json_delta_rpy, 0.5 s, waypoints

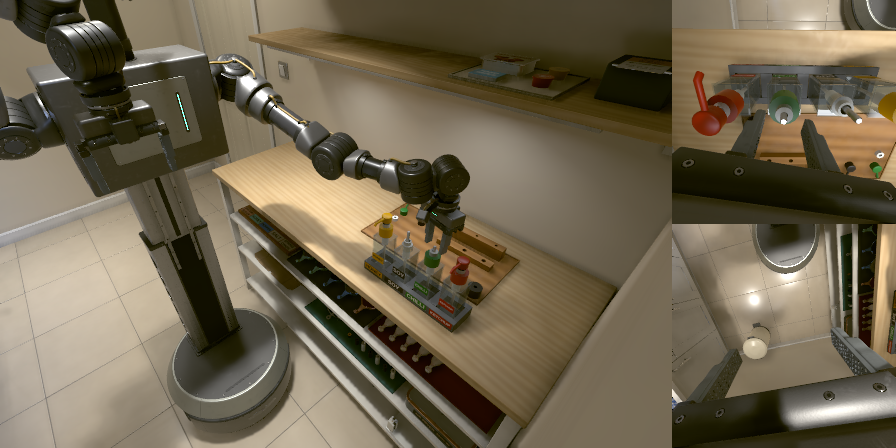R 374 -103 510, 0 0 -100, 0 100 0, 110. L 687 450 214, 1 0 -100, -98 22 -1, 45. Base. Camera 1038 -196 819, -60 51 -61, 66 75 -2

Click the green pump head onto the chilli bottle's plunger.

{"right": {"position": {"x": -0.5, "y": -0.2, "z": 0.1}}, "left": {"position": {"x": -20.9, "y": 62.4, "z": -13.7}, "rotation": {"roll": 0.1, "pitch": -0.1, "yaw": 8.2}}, "base": {"forward": -0.1, "left": 0.0, "turn_left": 0.0}}
